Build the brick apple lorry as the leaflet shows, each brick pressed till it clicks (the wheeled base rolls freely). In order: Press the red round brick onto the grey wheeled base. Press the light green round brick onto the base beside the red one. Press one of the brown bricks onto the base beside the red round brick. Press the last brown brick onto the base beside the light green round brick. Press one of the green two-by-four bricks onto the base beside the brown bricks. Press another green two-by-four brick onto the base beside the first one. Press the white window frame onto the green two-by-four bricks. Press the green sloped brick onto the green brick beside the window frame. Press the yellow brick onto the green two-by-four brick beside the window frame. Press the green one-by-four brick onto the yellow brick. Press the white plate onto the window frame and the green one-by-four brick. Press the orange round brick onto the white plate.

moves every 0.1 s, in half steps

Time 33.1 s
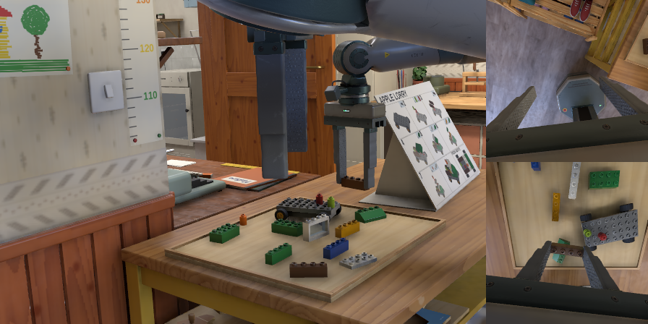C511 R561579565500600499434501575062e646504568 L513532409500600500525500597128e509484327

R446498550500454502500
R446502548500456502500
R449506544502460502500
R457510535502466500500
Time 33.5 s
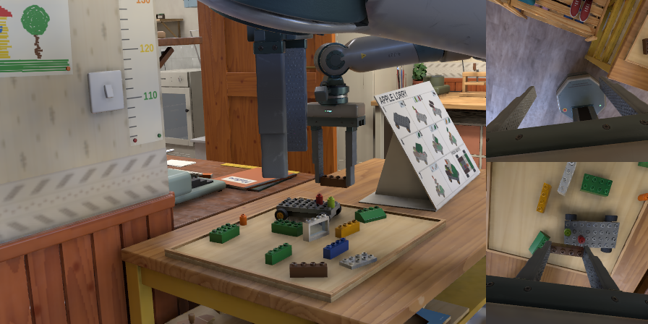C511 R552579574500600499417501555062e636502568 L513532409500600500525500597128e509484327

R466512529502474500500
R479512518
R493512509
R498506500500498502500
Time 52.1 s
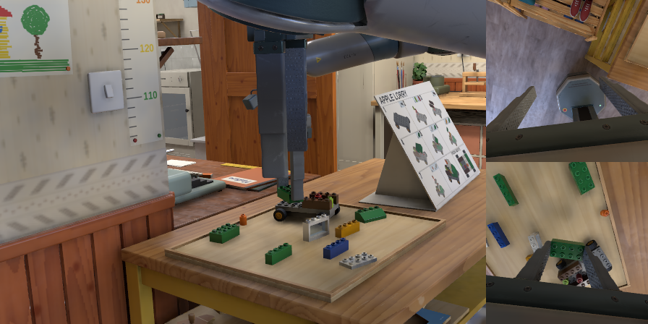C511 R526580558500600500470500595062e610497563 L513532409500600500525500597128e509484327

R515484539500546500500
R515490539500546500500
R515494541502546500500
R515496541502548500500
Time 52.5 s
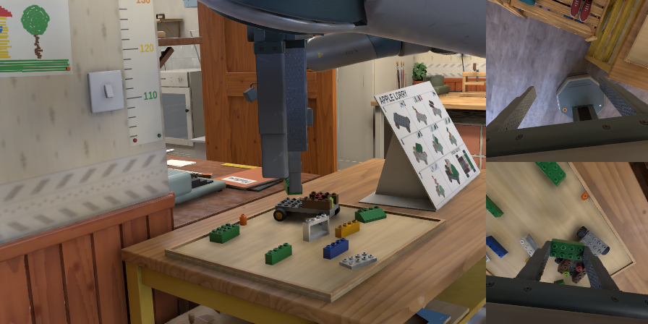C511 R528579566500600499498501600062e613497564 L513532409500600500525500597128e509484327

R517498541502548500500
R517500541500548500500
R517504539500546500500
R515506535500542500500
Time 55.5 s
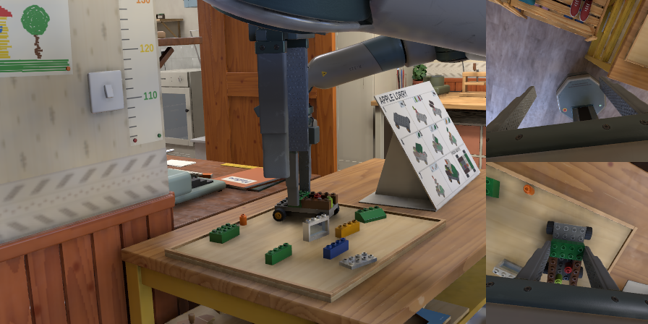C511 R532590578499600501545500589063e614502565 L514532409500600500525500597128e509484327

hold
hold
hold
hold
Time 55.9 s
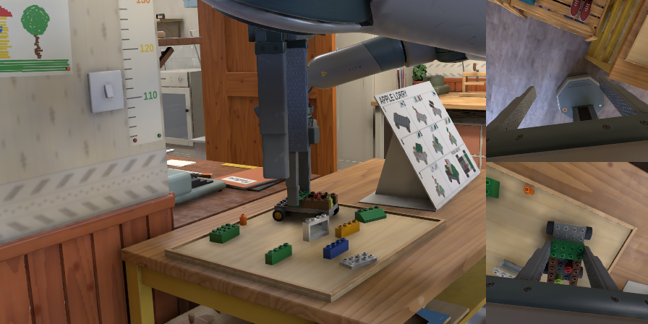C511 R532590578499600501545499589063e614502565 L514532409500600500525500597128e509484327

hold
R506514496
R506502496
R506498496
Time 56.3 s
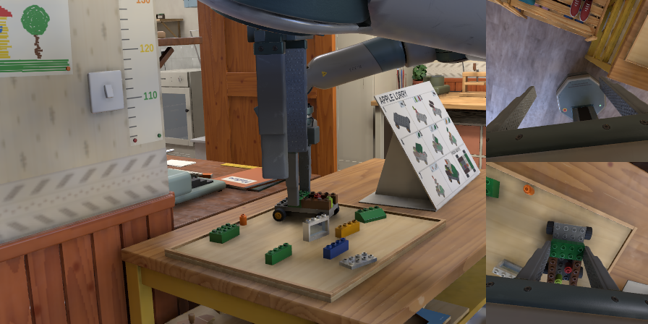C511 R532590578499600501545499589062e614502565 L513532409500600500525500597128e509484327

R504498496498500498514
hold
R504496496
hold
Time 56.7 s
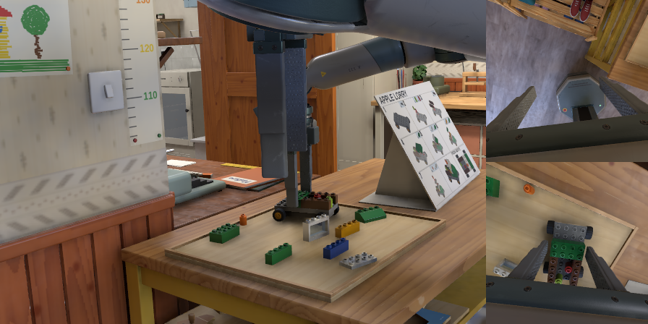C511 R532590578500600500545500590076e615502565 L513532409500600500525500597128e509484327

hold
hold
R502478498
R502454498
R498420496
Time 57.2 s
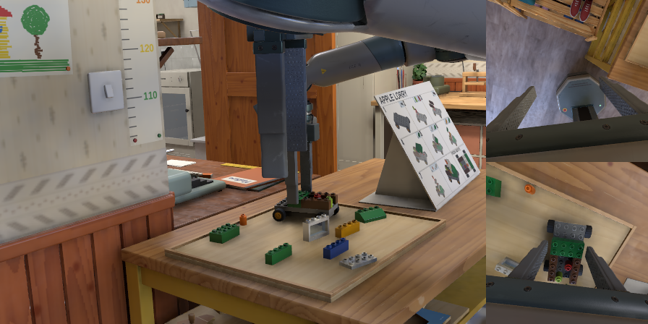C511 R533587578500600500545500589076e615501565 L513532409500600500525500597128e509484327

R491402491500502500500
R466406473500504500500e469462486
R436426451500506500500e438464477
R411454433500508500500e405466465
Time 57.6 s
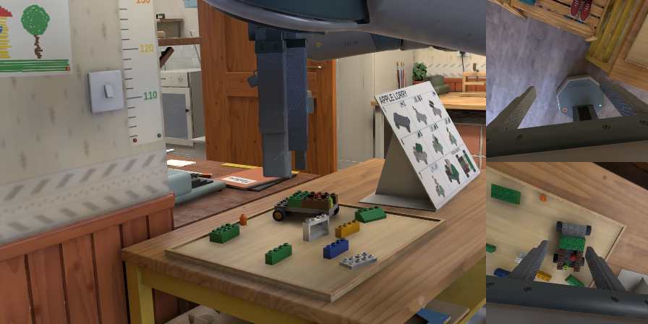C511 R528572574500600500546500589076e612495563 L514532409500600500525500597128e509484327

R400478424500508500503e397480460
R395490420500508500500
R395498420500508500500
R397506420500508500500
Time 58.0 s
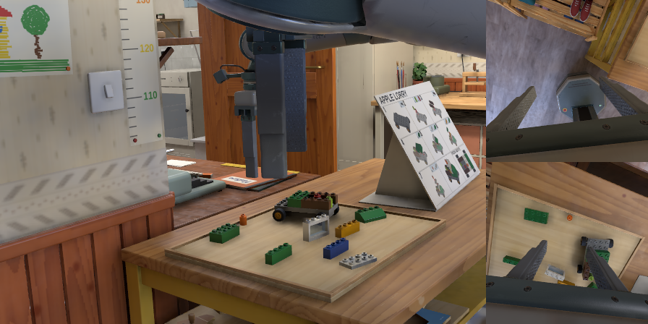C511 R509569561500600499551500586079e594492556 L513532409500600500525500597128e509484327

R402520423500508500500
R415544434500508502500
R432566449502506502500
R459576467502506502500
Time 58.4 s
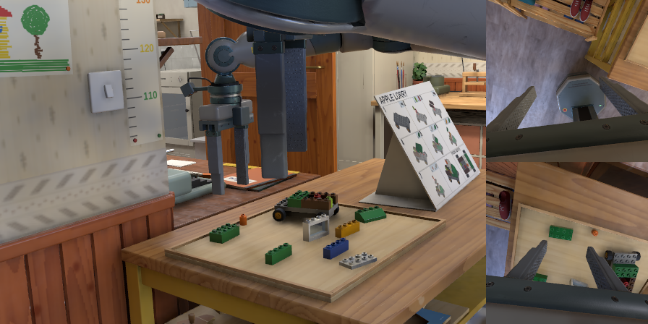C511 R495574551501600499554500584079e578495547 L513532409500600500525500597128e509484327

R481568481
R493548492
R500528496
R502512498
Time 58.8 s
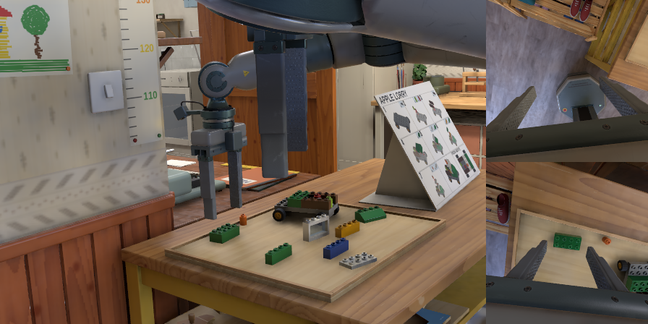C511 R491586548500600500556500583079e574501544 L513532409500600500525500597128e509483327

hold
hold
hold
R500514500
R500530500
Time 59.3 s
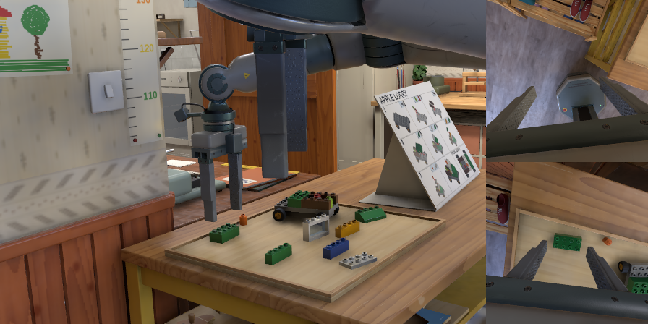C511 R491587548500600500556500583079e574501545 L513532409500600500525500597128e509484327

R500544500
R500546500
R502536500
R502526498
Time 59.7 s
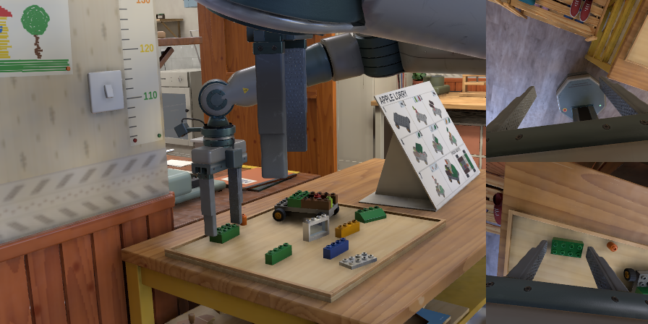C511 R490595548500600500556500583079e573506544 L513532409500600500525500597128e509484327

R502512498
R502506498
hold
hold
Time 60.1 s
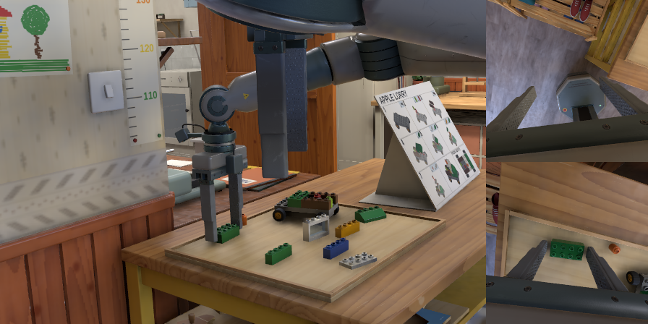C511 R490597548500600500556500583079e573507544 L513532409500600500525500597128e509484327

R502498498500500500470
hold
hold
hold
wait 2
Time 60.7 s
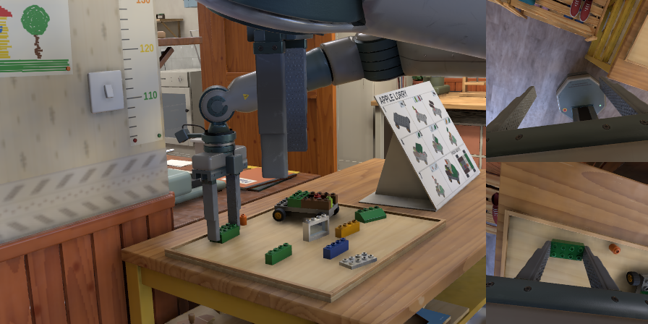C511 R490597548500600500556500583062e573507544 L513532409500600500525500597128e509484327

R504478498e494486494
R506454500
R511424507500498500500
R521404516500494500500
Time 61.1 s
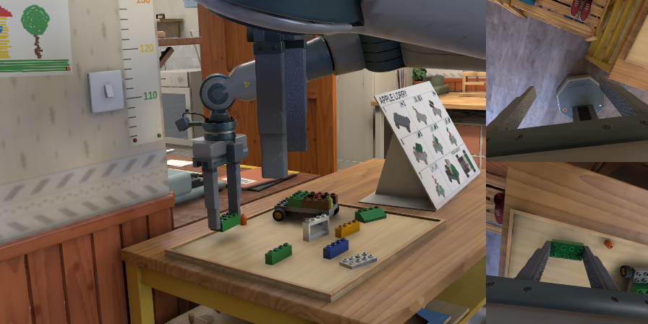C511 R491589549500600500556500583062e574503544 L513532409500600500525500597128e509484327

R541404537500492500500
R558416554500492500500
R578444572500492500500
R587468582500492500500
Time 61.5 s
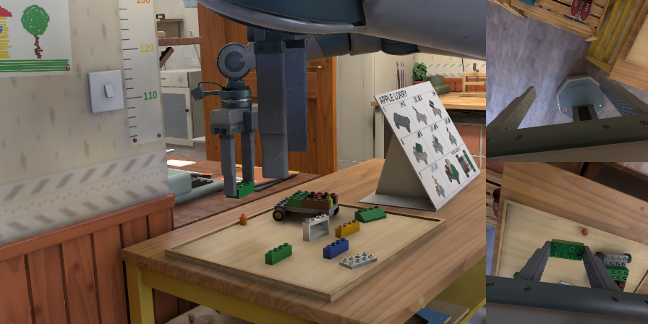C511 R501576559499600500551500586062e584496551 L513532409500600500525500597128e509484327

R591488587500492498500
R591496587500492498500
R587502584500492498500
R582510576500492500500
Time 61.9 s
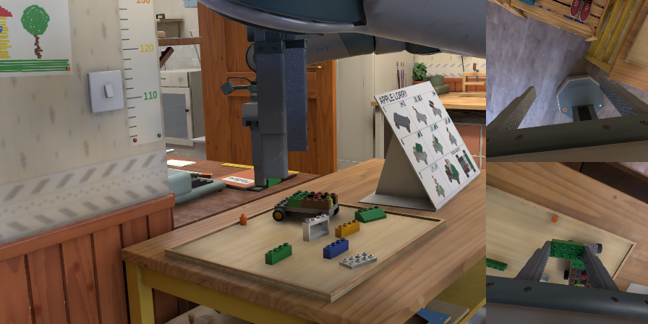C511 R517576574500600500547500588062e599496559 L513532409500600500525500597128e509484327

R567522559500494500500
R549530542
R528528522e508508503
R513518509e498506500
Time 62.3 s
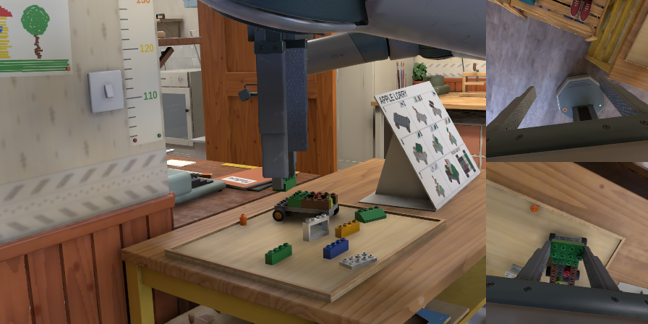C511 R525582582500600499545500589062e606499562 L513532409500600500525500597128e509484327

R504508502e492500497
R502500498e492500497
Re490500497
hold
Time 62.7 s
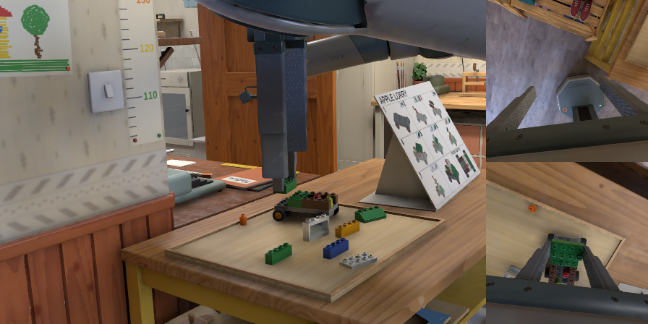C511 R525582582500600500545500589062e606499562 L513532409500600500525500597128e509484327

hold
R502508498500498500500
R502518498
R502524498
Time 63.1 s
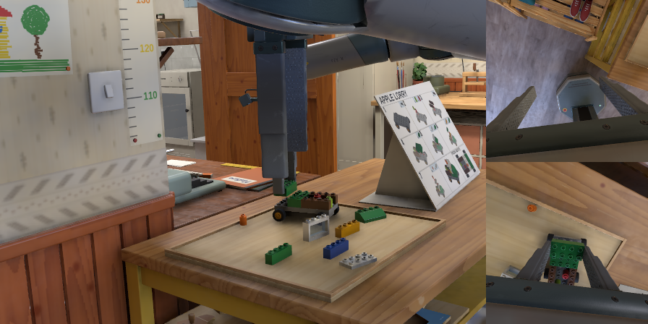C511 R525584582500600500544500590062e606499562 L513532409500600500525500597128e509484327

R502524496
R504518496
R504512496
hold
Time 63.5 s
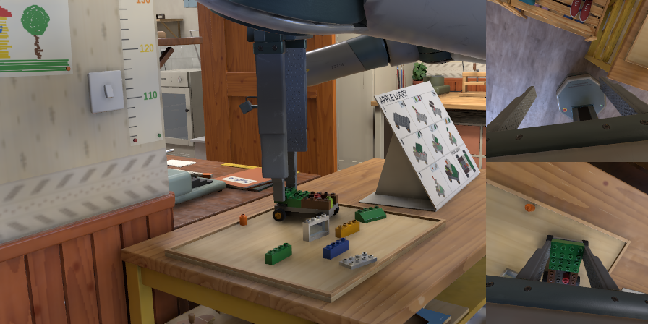C511 R525588582500600500544500590062e606501562 L513532409500600500525500597128e509484327

hold
hold
R502500498
R502504498
R502510498
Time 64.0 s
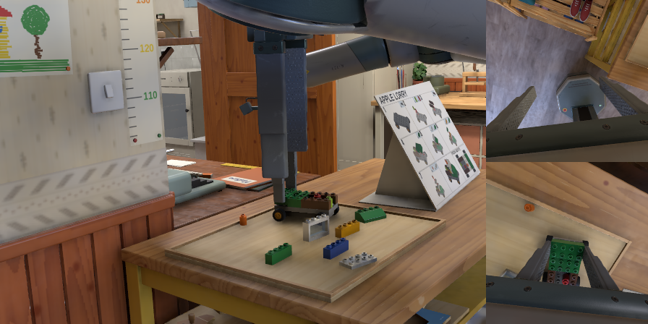C511 R525589582500600500544500590062e606501562 L513532409500600500525500597128e509484327

R502514498
R502524498
R504532498
R504534498
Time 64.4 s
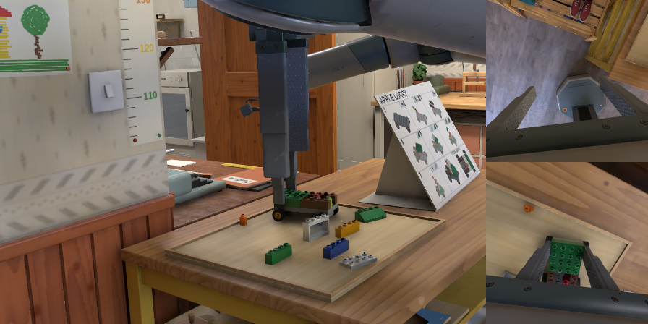C511 R525590582500600500544500590063e605502562 L514532409500600500525500597128e509484327

hold
hold
hold
R506514498
